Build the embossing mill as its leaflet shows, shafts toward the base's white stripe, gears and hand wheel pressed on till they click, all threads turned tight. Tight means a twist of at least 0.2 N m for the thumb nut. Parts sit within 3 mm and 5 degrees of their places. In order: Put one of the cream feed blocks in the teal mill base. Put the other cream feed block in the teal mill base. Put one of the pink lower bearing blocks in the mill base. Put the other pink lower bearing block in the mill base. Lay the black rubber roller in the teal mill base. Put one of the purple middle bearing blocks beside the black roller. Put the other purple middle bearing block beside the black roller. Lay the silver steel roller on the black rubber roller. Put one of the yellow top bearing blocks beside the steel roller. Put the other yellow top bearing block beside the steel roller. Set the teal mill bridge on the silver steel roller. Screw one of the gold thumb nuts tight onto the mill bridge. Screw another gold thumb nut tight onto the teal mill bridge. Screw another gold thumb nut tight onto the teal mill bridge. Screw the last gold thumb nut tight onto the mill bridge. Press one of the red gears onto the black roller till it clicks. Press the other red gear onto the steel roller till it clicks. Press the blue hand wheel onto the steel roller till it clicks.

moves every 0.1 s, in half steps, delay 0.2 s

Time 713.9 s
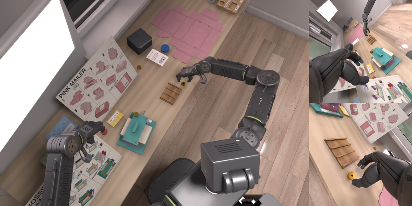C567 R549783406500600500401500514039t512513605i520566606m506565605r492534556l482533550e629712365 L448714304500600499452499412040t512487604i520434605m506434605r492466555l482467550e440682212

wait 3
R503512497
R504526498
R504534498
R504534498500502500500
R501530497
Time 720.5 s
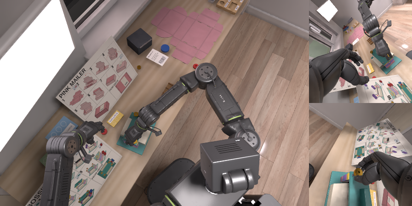C567 R482762310500600500421500439015t510525604i520554606m504552605r492536547l482535543e560705368 L448714304500600499452499412040t512487604i520434605m506434605r492466555l482467550e440682212

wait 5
R504500500
R504506500
R504510500
R503512501
R503512501
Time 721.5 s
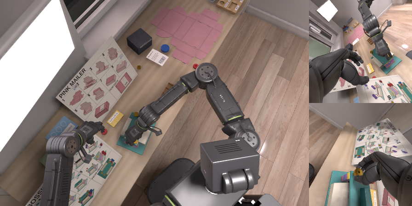C567 R483762311500600500421500439015t510525604i520554606m504552605r492536547l482535543e560705368 L448714304500600499452499412040t512487604i520434605m506434605r492466555l482467550e440682212

R502512499
R504512498
hold
hold
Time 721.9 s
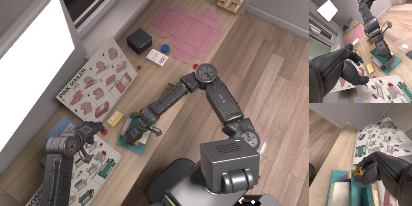C567 R483764311500600500421500439015t510525604i520554606m504553605r492536547l482535543e560706368 L448714304500600499452499412040t512487604i520434605m506434605r492466555l482467550e440682212

hold
hold
R503498501t503518494i499487496m501492497
R502498499t501504499i500497499m500498499
R499498498t500499500i500501500m500501500
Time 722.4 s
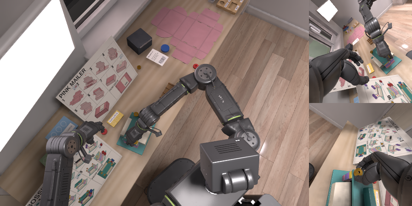C567 R483766311500600500421500439015t510525604i520554606m504553605r492536547l482535543e560707368 L448714304500600499452499412040t512487604i520434605m506434605r492466555l482467550e440682212

R498496496t500499500i499502500m499501500
R496496495t500499500i499502500m500502500
R496496495t500499500i499503500m500503500
R497498493t500497499i500505500m500504500r500500501l500499501
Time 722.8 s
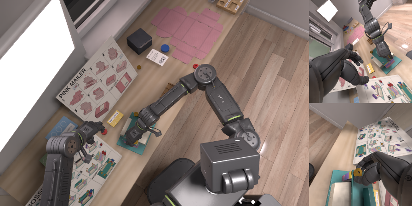C567 R482765310500600500421500439020t510522605i520555606m504554605r492536547l482535543e559707368 L448714304500600499452499412040t512487604i520434605m506434605r492466555l482467550e440682212

R501498491t502499499i500503499m501503500r500499504l500499504
R505498487r500499503
R506498483t503503500i500499500r500499505l500499502
R502500478499500498500t504505500r500499504l501498503
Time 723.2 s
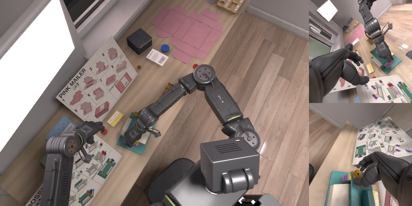C567 R481765309500600500421500439029t510517605i519559606m504558605r492535549l482534544e558707367 L448714304500600499452499412040t512487604i520434605m506434605r492466555l482467550e440682212

R494500474t505507499r500499504
R485500478t504509499r500500502
R479500485t503510499l500500501
R475498497t500511499l500501501
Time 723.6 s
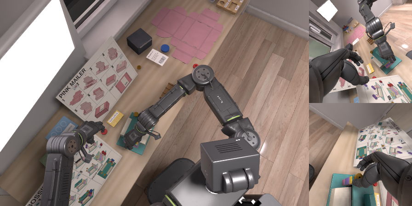C567 R481765306500600500421500439032t513514605i519559606m505558605r492534554l482532548e556707367 L448714304500600499452499412040t512487604i520434605m506434605r492466555l482467550e440682212

R475498508t496510498
R480500519t494508499
R489500526t492503499
R501500528t491498500e509498505
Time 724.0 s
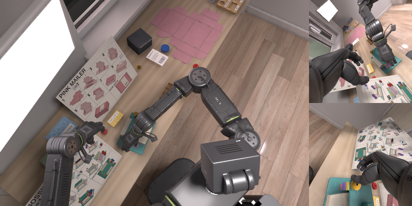C567 R477765305501600500421500439022t520524604i519559606m505559605r492534555l482532550e553708365 L448714303500600500452499412040t512487604i520434605m506434605r492466555l482467550e440682212

R511500526t492494501e514496507
R520500522t494491502
R528502515t496489502
R529502503t499488503
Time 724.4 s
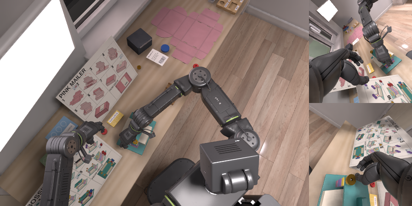C567 R476765309501600500421500439015t512530602i519559606m505559605r492534555l482533550e554707365 L448714304500600499452499412040t512487604i520434605m506434605r492466555l482467550e440682212

R529502492t502488502
R524500484t505491502
R518500475t507495501
R505498474t506499501
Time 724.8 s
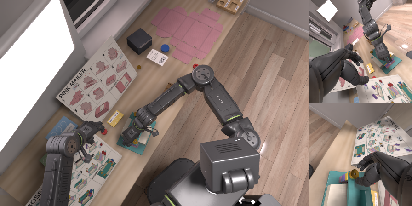C567 R480765310500600500421500439026t506519604i519559606m505559605r492534555l482533550e557707367 L448714304500600499452499412040t512487604i520434605m506434605r492466555l482467550e440682212

R496500474t505502500
R485500480t503504500
R479500487t501507499
R478498498t499508499
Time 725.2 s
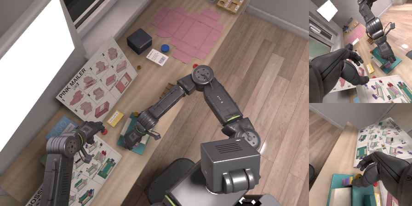C567 R481765306501600500421500439034t513512605i519559606m505559605r492534555l482533550e556707366 L448714304500600499452499412040t512487604i520434605m506434605r492466555l482467550e440682212

R477498507t496510499
R480498519t494511499
R485500526t492510499
R494500533t489506499
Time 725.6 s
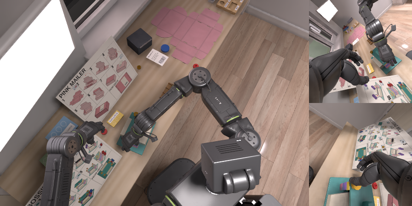C567 R478765305501600500421500439031t522515605i519559606m505559605r492534555l482533550e553708365 L448714304499600500452499412040t512487604i520434605m506434605r492466555l482467550e440682212

R507502532t488499500e517494510
R521502524t486493501e522496512
R529500514t489489501e525496514
R531500502t493487502e516498508
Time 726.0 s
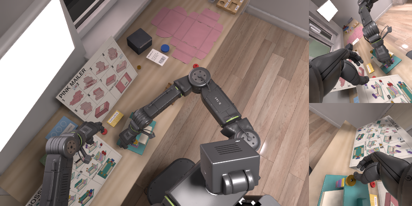C567 R476765309501600500421500439014t516532602i519559606m505559605r492534555l482533550e554708365 L448714304500600499452499412040t512487604i520434605m506434605r492466555l482467550e440682212

R529500492t498488502
R521500483t502492501
R514498477t504496501
R505498474t506499501
